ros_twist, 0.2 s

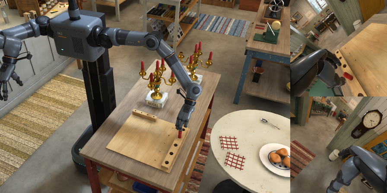R 606 -26 423, 0 0 -100, 100 0 0, 96, tips 17 -13 122, 29 106 123, 6 107 125, -18 107 121. L 247 752 131, -1 0 -100, -99 10 1, 38, tips 17 -20 124, 26 -74 125, 6 -74 124, -13 -41 66. Base. Camera 1306 944 1205, -72 -28 -63, -36 93 0

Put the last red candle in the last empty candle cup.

right_twist: {linear: {x: 0.000, y: 0.000, z: 0.000}, angular: {x: 0.00, y: 0.00, z: 0.00}}
right_gripper: {position: 0.096}
right_thumb: {thumb_x: 0.000, thumb_y: 0.000, thumb_z: 0.000}
right_index: {index_x: 0.000, index_y: 0.000, index_z: 0.000}
right_middle: {middle_x: 0.000, middle_y: 0.000, middle_z: 0.000}
right_ring: {ring_x: 0.000, ring_y: 0.000, ring_z: 0.000}
left_twist: {linear: {x: -0.003, y: -0.002, z: -0.057}, angular: {x: 0.00, y: 0.00, z: 0.00}}
left_gripper: {position: 0.038}
left_thumb: {thumb_x: 0.000, thumb_y: 0.000, thumb_z: 0.000}
left_index: {index_x: 0.000, index_y: 0.000, index_z: 0.000}
left_middle: {middle_x: 0.000, middle_y: 0.000, middle_z: 0.000}
left_ring: {ring_x: 0.000, ring_y: 0.000, ring_z: 0.000}
cmd_vel: {linear: {x: 0.000, y: 0.000}, angular: {z: 0.00}}
